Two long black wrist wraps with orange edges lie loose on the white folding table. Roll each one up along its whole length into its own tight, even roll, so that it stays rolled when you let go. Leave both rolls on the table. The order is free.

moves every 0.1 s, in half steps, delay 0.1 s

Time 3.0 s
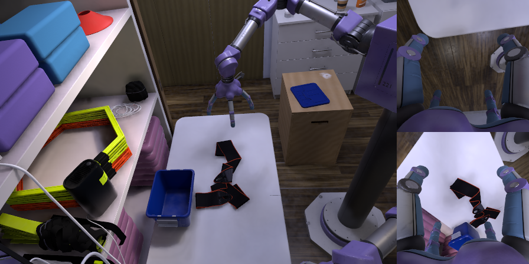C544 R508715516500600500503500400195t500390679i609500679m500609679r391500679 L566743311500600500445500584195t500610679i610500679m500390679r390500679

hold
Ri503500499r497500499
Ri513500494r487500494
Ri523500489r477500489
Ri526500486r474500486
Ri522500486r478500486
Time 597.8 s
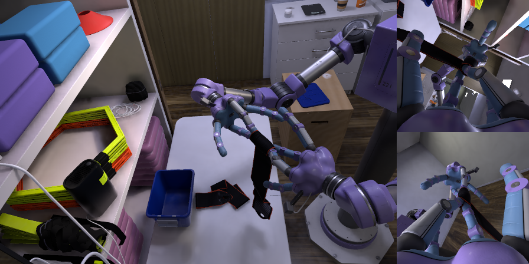C544 R521643399554507416494600504000t500489682i615500677m503506682r385500677 L534646383447521582418463456000t500511682i618500676m500492683r383500677

hold
hold
hold
hold
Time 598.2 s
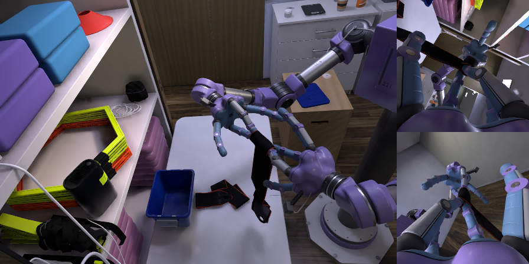C544 R521643399554507416494600504000t500489682i615500677m503506682r385500677 L534646383447521582418463456000t500511682i616500677m500492683r384500677

hold
hold
hold
hold
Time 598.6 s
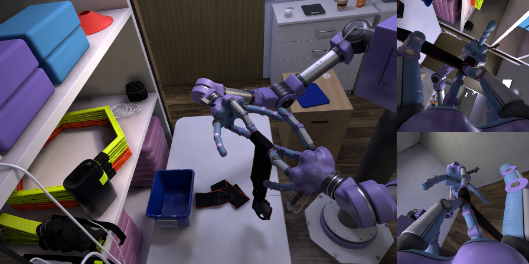C544 R521643399554507416494600504000t500489682i615500677m503506682r385500677 L534646383447521582418463456000t500511682i616500677m500492683r384500677

hold
hold
hold
hold
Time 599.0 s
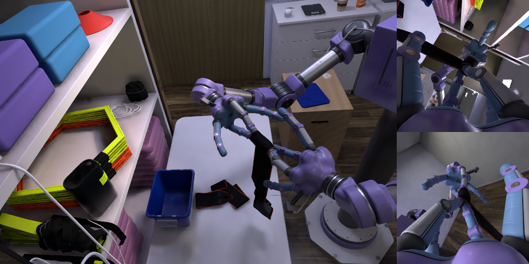C544 R521643399554507416494600504000t500489682i615500677m503506682r385500677 L534646383447521582418463456000t500511682i616500677m500492683r384500677

hold
hold
hold
hold
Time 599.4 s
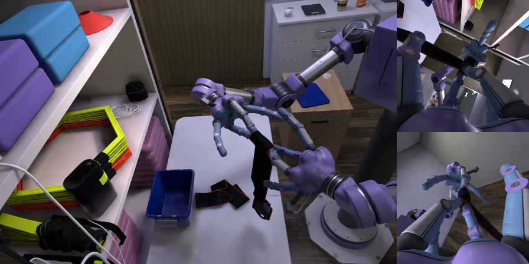C544 R521643399554507416494600504000t500489682i615500677m503506682r385500677 L534646383447521582418463456000t500511682i616500677m500492683r384500677

hold
hold
hold
hold
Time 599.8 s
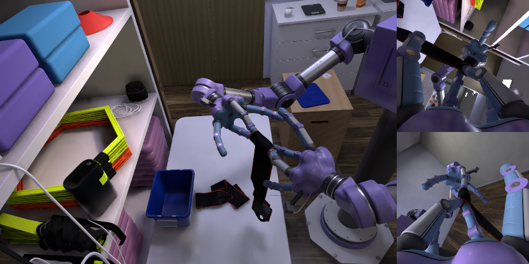C544 R521643399554507416494600504000t500489682i615500677m503506682r385500677 L534646383447521582418463456000t500511682i616500677m500492683r384500677

hold
hold
hold
hold
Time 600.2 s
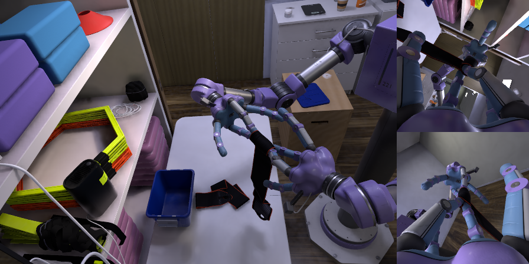C544 R521643399554507416494600504000t500489682i615500677m503506682r385500677 L534646383447521582418463456000t500511682i616500677m500492683r384500677

hold
hold
hold
hold
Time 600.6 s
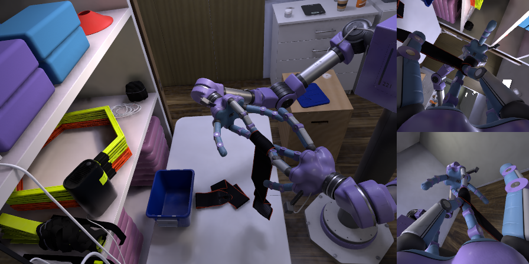C544 R521643399554507416494600504000t500489682i615500677m503506682r385500677 L534646383447521582418463456000t500511682i616500677m500492683r384500677

hold
hold
hold
hold
L500496502511496483500
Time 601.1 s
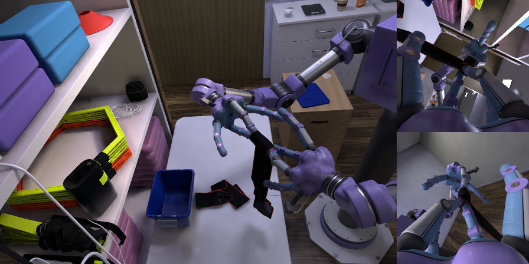C544 R521643399554507416494600504000t500489682i615500677m503506682r385500677 L534646383447521582418463456000t500511682i616500677m500492683r384500677

L500494502523490464500
L500490502536486445500
L500488500547482430500
L498486500552480424500
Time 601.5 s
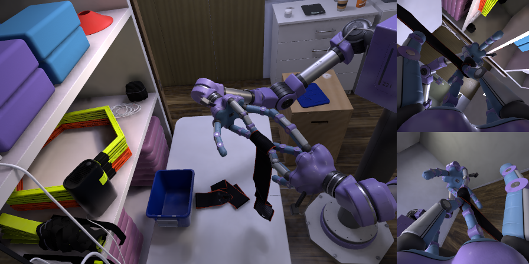C544 R521643399554507416494600504000t500489682i615500677m503506682r385500677 L534645383447521582416499446000t500511682i616500677m500492683r384500677

L496486500556480425500
L496488498558482427500
L496490496559484429500
L496492496547488440500
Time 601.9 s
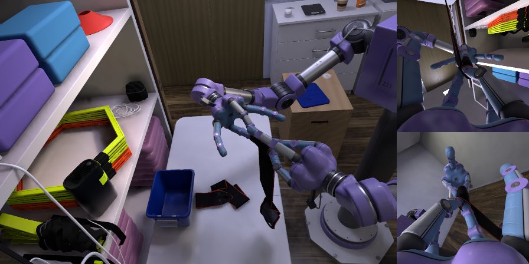C544 R521643399554507416494600504000t500489682i615500677m503506682r385500677 L533642383446517582442563449000t500511682i616500677m501492683r384500677

L496494498535492457500
L498496500518496476500
hold
L500498500
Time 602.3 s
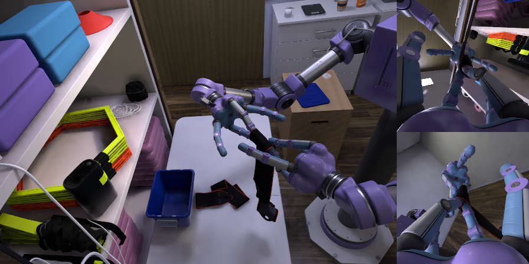C544 R521643399554507416494600504000t500489682i615500677m503506682r385500677 L533641383446514583464585462000t500511682i616500677m501492683r384500677

hold
hold
L500500500500500500500
hold
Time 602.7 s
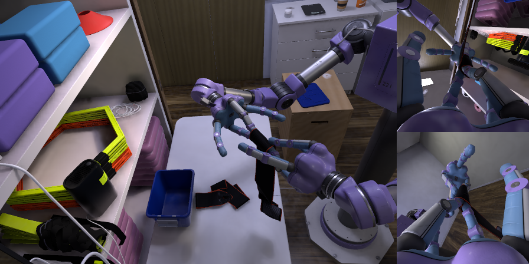C544 R521643399554507416494600504000t500489682i615500677m503506682r385500677 L533641383446514583464585462000t500511682i616500677m501492683r384500677

hold
hold
hold
hold
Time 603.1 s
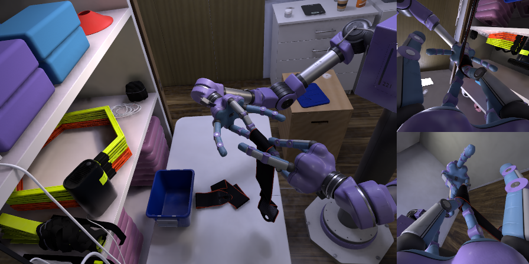C544 R521643399554507416494600504000t500489682i615500677m503506682r385500677 L533641383446514583464585462000t500511682i616500677m501492683r384500677

hold
hold
hold
hold
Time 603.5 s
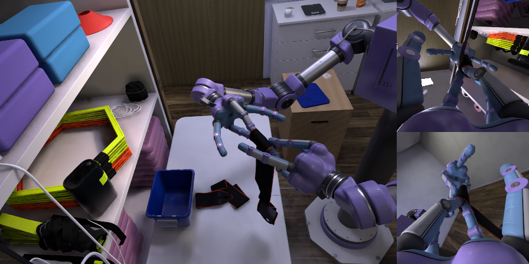C544 R521643399554507416494600504000t500489682i615500677m503506682r385500677 L533641383446514583464585462000t500511682i616500677m501492683r384500677

hold
hold
hold
hold
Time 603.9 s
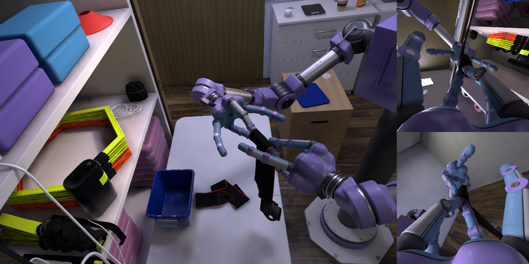C544 R521643399554507416494600504000t500489682i615500677m503506682r385500677 L533641383446514583464585462000t500511682i616500677m501492683r384500677

hold
hold
hold
hold
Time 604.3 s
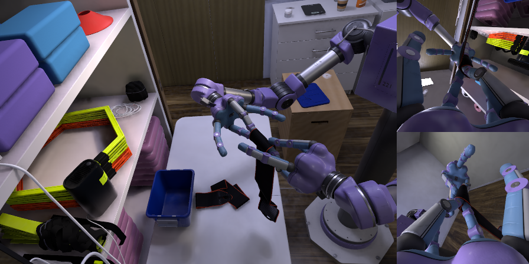C544 R521643399554507416494600504000t500489682i615500677m503506682r385500677 L533641383446514583464585462000t500511682i616500677m501492683r384500677

hold
hold
hold
hold
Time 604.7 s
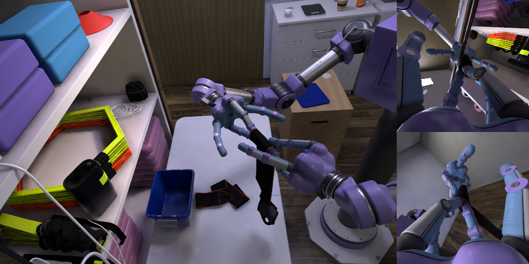C544 R521643399554507416494600504000t500489682i615500677m503506682r385500677 L533641383446514583464585462000t500511682i616500677m501492683r384500677

hold
hold
hold
hold
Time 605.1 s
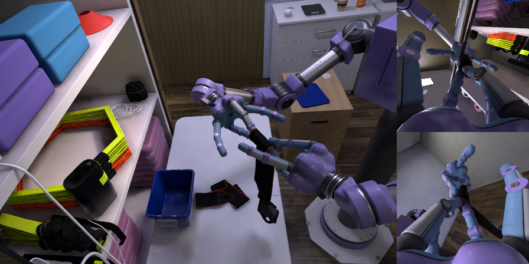C544 R521643399554507416494600504000t500489682i615500677m503506682r385500677 L533641383446514583464585462000t500511682i616500677m501492683r384500677

hold
hold
hold
hold
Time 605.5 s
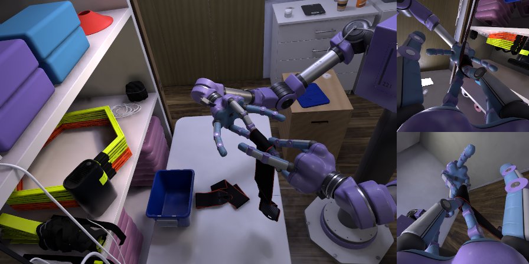C544 R521643399554507416494600504000t500489682i615500677m503506682r385500677 L533641383446514583464585462000t500511682i616500677m501492683r384500677

hold
hold
hold
hold
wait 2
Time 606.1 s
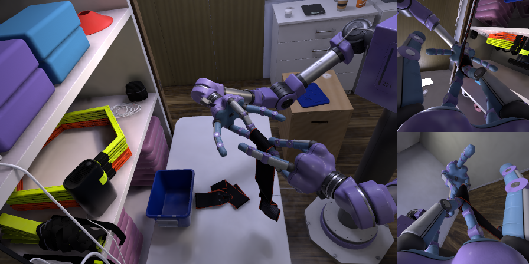C544 R521643399554507416494600504000t500489682i615500677m503506682r385500677 L533641383446514583464585462000t500511682i616500677m501492683r384500677

hold
hold
hold
hold
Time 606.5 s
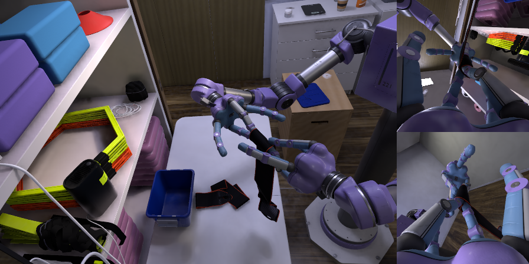C544 R521643399554507416494600504000t500489682i615500677m503506682r385500677 L533641383446514583464585462000t500511682i616500677m501492683r384500677

hold
hold
hold
hold
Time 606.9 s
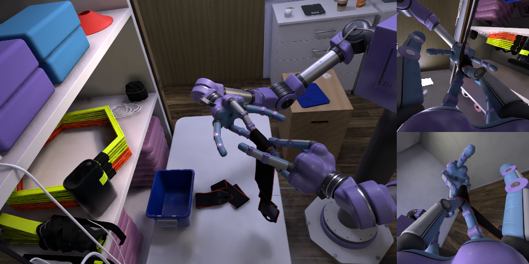C544 R521643399554507416494600504000t500489682i615500677m503506682r385500677 L533641383446514583464585462000t500511682i616500677m501492683r384500677

hold
hold
hold
hold
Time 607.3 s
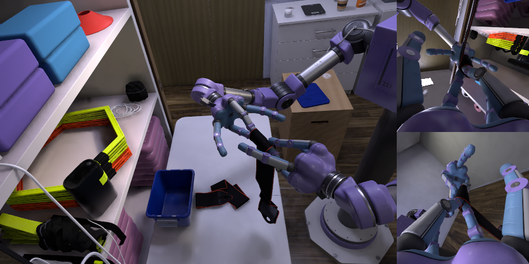C544 R521643399554507416494600504000t500489682i615500677m503506682r385500677 L533641383446514583464585462000t500511682i616500677m501492683r384500677

hold
hold
hold
hold
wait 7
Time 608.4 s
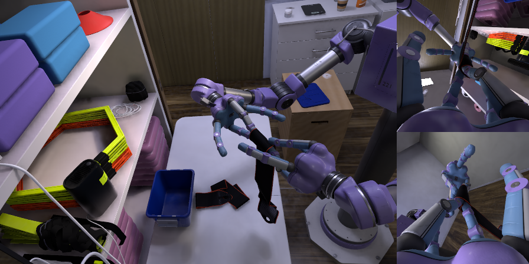C544 R521643399554507416494600504000t500489682i615500677m503506682r385500677 L533641383446514583464585462000t500511682i616500677m501492683r384500677

hold
hold
hold
hold
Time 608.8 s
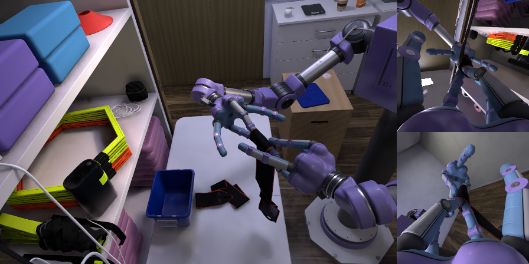C544 R521643399554507416494600504000t500489682i615500677m503506682r385500677 L533641383446514583464585462000t500511682i616500677m501492683r384500677

hold
hold
hold
hold
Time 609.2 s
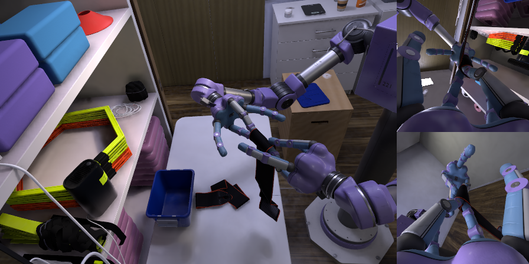C544 R521643399554507416494600504000t500489682i615500677m503506682r385500677 L533641383446514583464585462000t500511682i616500677m501492683r384500677

hold
hold
hold
hold
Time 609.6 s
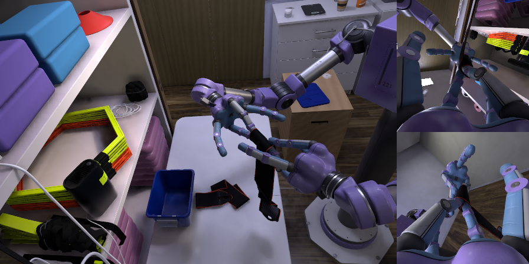C544 R521643399554507416494600504000t500489682i615500677m503506682r385500677 L533641383446514583464585462000t500511682i616500677m501492683r384500677

hold
hold
hold
hold
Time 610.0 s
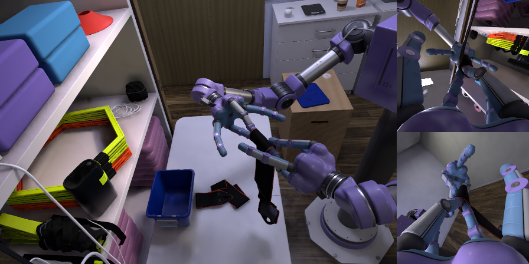C544 R521643399554507416494600504000t500489682i615500677m503506682r385500677 L533641383446514583464585462000t500511682i616500677m501492683r384500677

hold
hold
hold
hold
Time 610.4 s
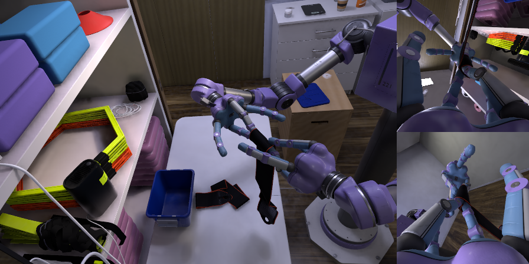C544 R521643399554507416494600504000t500489682i615500677m503506682r385500677 L533641383446514583464585462000t500511682i616500677m501492683r384500677

hold
hold
hold
hold
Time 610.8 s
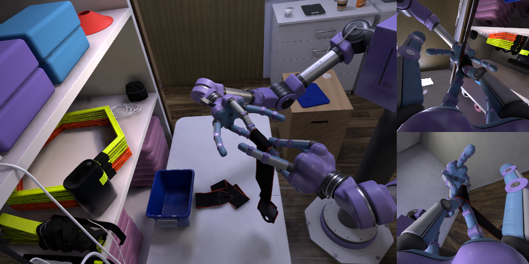C544 R521643399554507416494600504000t500489682i615500677m503506682r385500677 L533641383446514583464585462000t500511682i616500677m501492683r384500677

hold
hold
hold
hold
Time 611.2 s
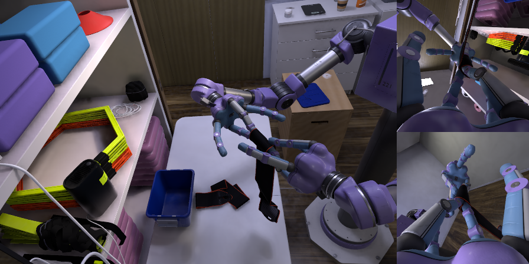C544 R521643399554507416494600504000t500489682i615500677m503506682r385500677 L533641383446514583464585462000t500511682i616500677m501492683r384500677

hold
hold
hold
hold
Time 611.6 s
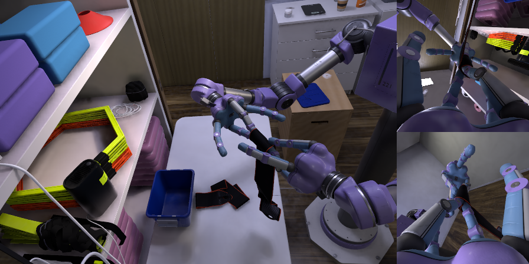C544 R521643399554507416494600504000t500489682i615500677m503506682r385500677 L533641383446514583464585462000t500511682i616500677m501492683r384500677

hold
hold
hold
hold
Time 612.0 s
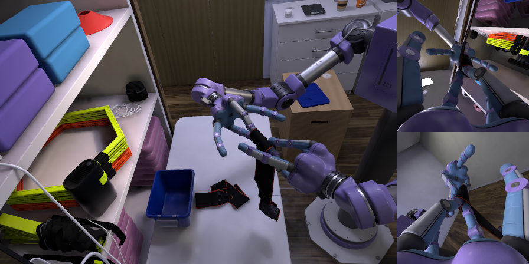C544 R521643399554507416494600504000t500489682i615500677m503506682r385500677 L533641383446514583464585462000t500511682i616500677m501492683r384500677

hold
hold
hold
hold
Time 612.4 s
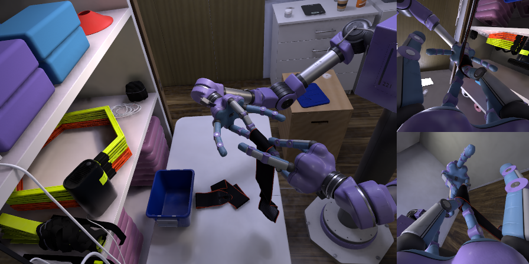C544 R521643399554507416494600504000t500489682i615500677m503506682r385500677 L533641383446514583464585462000t500511682i616500677m501492683r384500677

hold
hold
hold
hold
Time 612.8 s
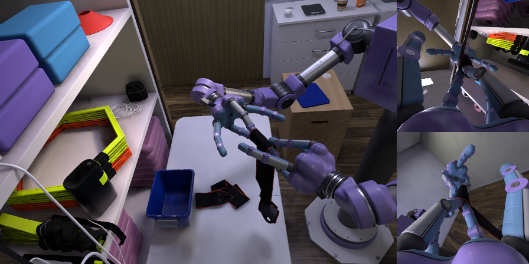C544 R521643399554507416494600504000t500489682i615500677m503506682r385500677 L533641383446514583464585462000t500511682i616500677m501492683r384500677

hold
hold
hold
hold
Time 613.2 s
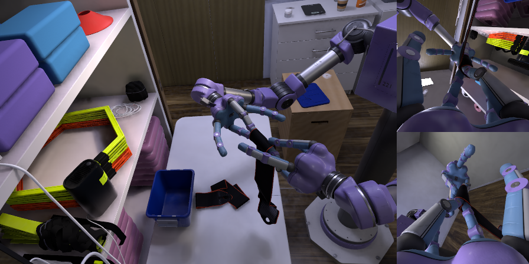C544 R521643399554507416494600504000t500489682i615500677m503506682r385500677 L533641383446514583464585462000t500511682i616500677m501492683r384500677

hold
hold
hold
hold
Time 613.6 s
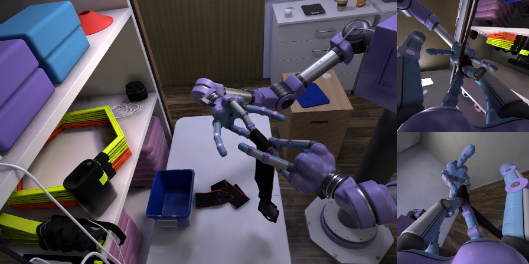C544 R521643399554507416494600504000t500489682i615500677m503506682r385500677 L533641383446514583464585462000t500511682i616500677m501492683r384500677

hold
hold
hold
hold
